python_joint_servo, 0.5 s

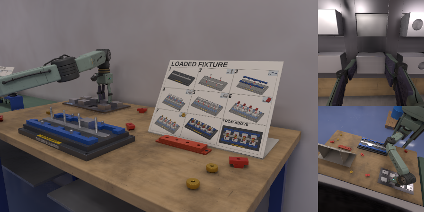R joints 11 102 -88 66 -79 97 -148, 808 237 899, 0 0 -100, -39 92 0, 60. Torso joints 597. Base. Camera 448 -1133 1164, 44 87 -22, 89 -46 -2
arm.servo_j([0.200, 1.788, -1.533, 1.147, -1.384, 1.697, -2.582])
arm.gripper.move(0.060)
torso.move(0.597)
base.move(0.000, 0.000, 0.000)

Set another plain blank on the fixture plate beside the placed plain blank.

arm.servo_j([0.174, 1.844, -1.504, 1.079, -1.355, 1.760, -2.610])
arm.gripper.move(0.050)
